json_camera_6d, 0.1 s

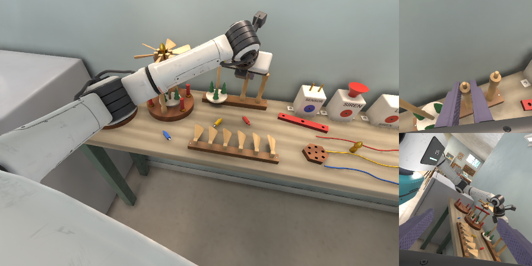R 360 103 178, -87 -32 37, 41 -89 21, 128. L 167 -202 626, 30 -4 95, 91 30 -28, 19. Base. Head 24 49. Camera 466, 0 -66 -75
{"right": {"position": [0.360, 0.103, 0.178], "rotation": [-0.263, -0.336, -0.905, 0.410, -0.887, 0.210], "gripper": 0.128}, "left": {"position": [0.167, -0.202, 0.626], "rotation": [0.276, -0.952, -0.129, 0.912, 0.302, -0.277], "gripper": 0.019}, "base": [0.000, 0.000, 0.000], "head": [0.427, 0.849]}

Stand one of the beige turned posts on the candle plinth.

{"right": {"position": [0.360, 0.103, 0.178], "rotation": [-0.263, -0.336, -0.905, 0.411, -0.887, 0.210], "gripper": 0.128}, "left": {"position": [0.167, -0.214, 0.614], "rotation": [0.276, -0.952, -0.131, 0.912, 0.303, -0.278], "gripper": 0.000}, "base": [0.000, 0.000, 0.000], "head": [0.426, 0.849]}
